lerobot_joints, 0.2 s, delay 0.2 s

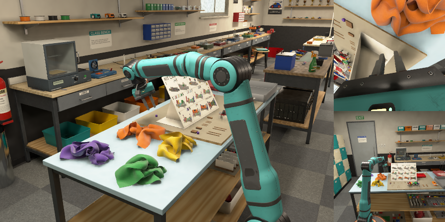R joints 17 16 85 -23 87 43, 733 -291 132, -23 -33 -91, 80 48 -37, 25. Base. Camera -4 952 618, 43 -84 -33, -89 -46 0
{"j1.pos": 16.7, "j2.pos": 15.7, "j3.pos": 85.1, "j4.pos": -22.5, "j5.pos": 87.1, "j6.pos": 43.4, "grip.pos": 23, "forward.pos": 0.0, "left.pos": 0.0, "turn_left.pos": 0.0}

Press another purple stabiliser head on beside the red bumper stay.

{"j1.pos": 20.7, "j2.pos": 24.2, "j3.pos": 78.1, "j4.pos": -29.3, "j5.pos": 86.0, "j6.pos": 82.7, "grip.pos": 23, "forward.pos": 0.1, "left.pos": 0.1, "turn_left.pos": 0.0}
